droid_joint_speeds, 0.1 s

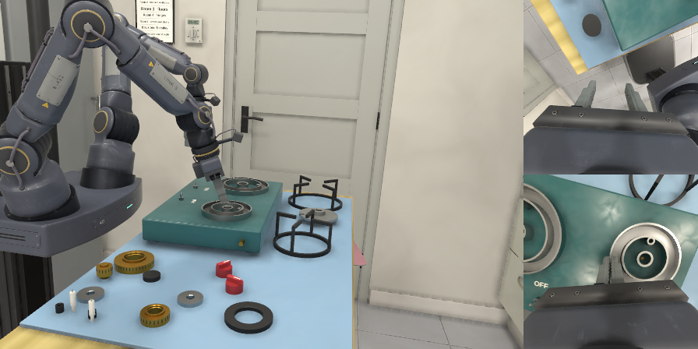R joints -22 39 9 106 -48 34 44, 477 1 948, 32 14 -94, 37 -93 -1, 3. L joints -24 -13 -34 125 -30 66 -25, 275 331 1030, 0 0 -100, -47 -88 0, 54. Torso joints 531. Base. Camera 763 -989 1274, -18 95 -24, 98 20 5

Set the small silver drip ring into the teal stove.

[-0.02, -0.03, -0.03, 0.09, -0.09, -0.15, 0.03, 1.00, 0.00, 0.00, 0.00, 0.00, 0.00, 0.00, 0.00, 0.51, 0.000, 0.000, 0.000, 0.00]
